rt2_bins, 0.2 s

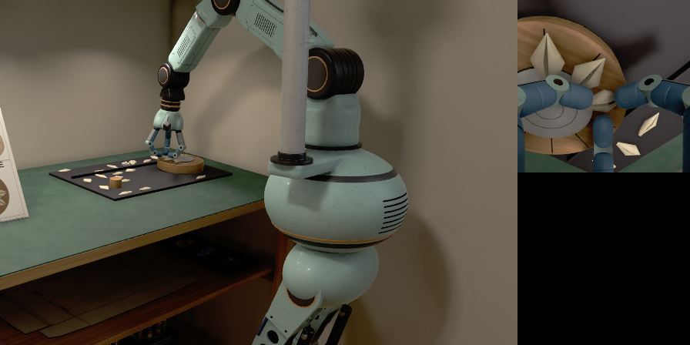R 589 -55 45, 4 4 -100, 97 23 5, 22, tips 0 -19 131, 16 9 132, -18 9 132. Base. Camera -804 1252 518, 60 -76 -25, -77 -63 9

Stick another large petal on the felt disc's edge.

0 128 128 128 128 128 128 213 128 127 128 128 128 128 128 128 128 128 128 128
